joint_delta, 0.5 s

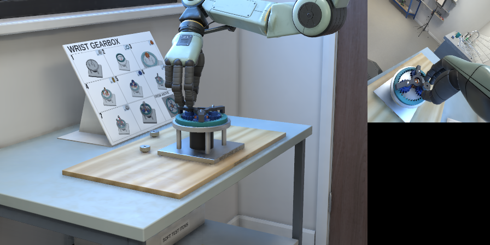R joints -1 16 84 38 -108 -98, 512 126 146, 0 2 -100, -32 95 2, 29, tips 19 32 149, 31 80 150, 8 80 150, -13 48 80. Torso joints 820. Camera -422 1288 451, 62 -75 -24, -78 -63 -2

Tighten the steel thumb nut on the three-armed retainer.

R500498503499498504488t500506500i500493500m500495501r500500499
